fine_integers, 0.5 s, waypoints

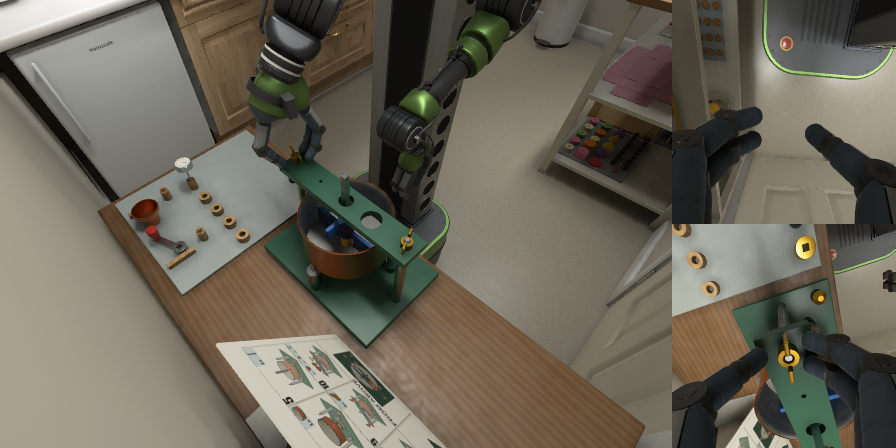R 461 183 1010, -3 4 -100, -98 21 4, 28, tips 0 -22 145, 12 23 146, -12 23 146. L 153 221 726, 0 0 -100, -100 1 0, 36, tips 0 27 146, 12 -26 147, -12 -26 147. Base. Camera 711 583 1429, -39 -46 -80, -73 68 -4
46061,18267,101049,19734,-24403,-771,2841,0,-2229,14523,1151,2318,14614,-1152,2326,14638,15284,22102,72617,22138,-22260,29,3616,0,2689,14584,1152,-2637,14666,-1151,-2638,14691,0,0,0

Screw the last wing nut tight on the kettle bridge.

44857,18233,103405,19742,-24411,-576,3074,0,-2429,14523,1151,2373,14608,-1151,2352,14635,15272,22100,72614,22145,-22267,14,3638,0,2740,14544,1151,-2628,14672,-1151,-2630,14697,-4,-5,-2
